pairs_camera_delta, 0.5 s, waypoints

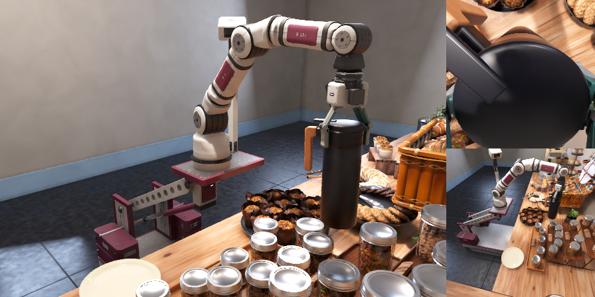R 305 -19 898, 2 95 30, 97 -10 24, 93. Camera 608, -1 -95 -30

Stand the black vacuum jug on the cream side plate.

position x=-184 y=-47 z=-1 rotation rx=+0.1 ry=-0.1 rz=+0.3 grip=-19
